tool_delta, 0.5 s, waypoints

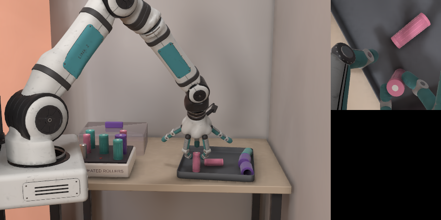R 105 483 1554, 4 91 42, -7 42 -91, 47, tips 0 -30 147, 111 -36 131, 19 26 147, -19 26 147, -113 -36 129. Base. Camera 554, 0 22 98, 100 0 0

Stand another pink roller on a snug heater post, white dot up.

R485499481500499499478t500506498i495502505m496495498r504495498l506502505 B500500500
